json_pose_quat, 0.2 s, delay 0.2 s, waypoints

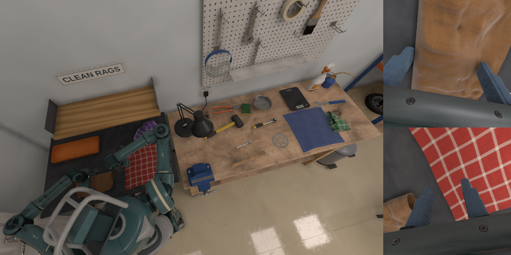R 376 -96 131, 24 -7 -97, -55 -83 -8, 40. L 431 150 29, 1 1 -100, -94 34 -1, 92. Base. Camera -163 -303 1218, 41 -23 -88, -55 -83 -4
{"right": {"position": [0.376, -0.096, 0.131], "rotation": [0.000, -0.948, 0.290, -0.129], "gripper": 0.040}, "left": {"position": [0.431, 0.150, 0.029], "rotation": [0.009, -0.576, 0.817, 0.000], "gripper": 0.092}, "base": [0.000, 0.000, 0.000]}

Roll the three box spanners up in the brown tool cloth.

{"right": {"position": [0.376, -0.096, 0.130], "rotation": [-0.002, -0.948, 0.290, -0.129]}, "left": {"position": [0.443, 0.147, 0.037], "rotation": [0.009, -0.579, 0.815, -0.006], "gripper": 0.080}}
